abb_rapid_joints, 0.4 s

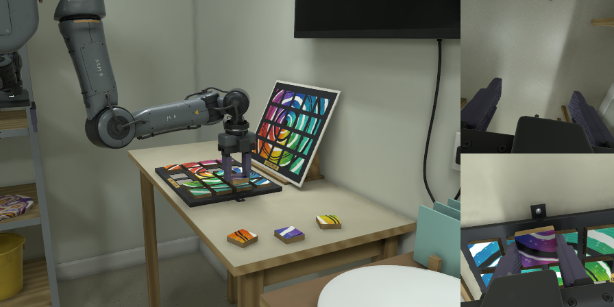R joints -9 3 77 99 44 -103 57, 23 -634 863, 0 0 -100, -5 100 0, 49. L joints 27 -12 -48 81 35 -111 14, 457 -78 967, 0 0 -100, 0 -100 0, 94. Torso joints 611. Base. Camera -1032 -129 1246, 88 -40 -26, -42 -91 -1
T_ROB_R: MoveAbsJ [-8.7,2.6,77.3,98.8,43.6,-103.1,56.9], vmax, fine, tool0;
T_ROB_R: g_MoveTo 48.9;
T_ROB_L: MoveAbsJ [26.9,-11.8,-47.7,81.0,35.2,-111.4,14.3], vmax, fine, tool0;
T_ROB_L: g_MoveTo 94.0;
Set_torso [610.8];
Set_base [0.0,0.0,0.0];

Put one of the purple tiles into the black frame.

T_ROB_R: MoveAbsJ [-5.5,8.6,61.9,93.5,46.6,-102.3,70.9], vmax, fine, tool0;
T_ROB_R: g_MoveTo 43.0;
T_ROB_L: MoveAbsJ [26.9,-11.9,-47.6,81.0,35.2,-111.4,14.3], vmax, fine, tool0;
Set_base [0.1,0.0,0.0];
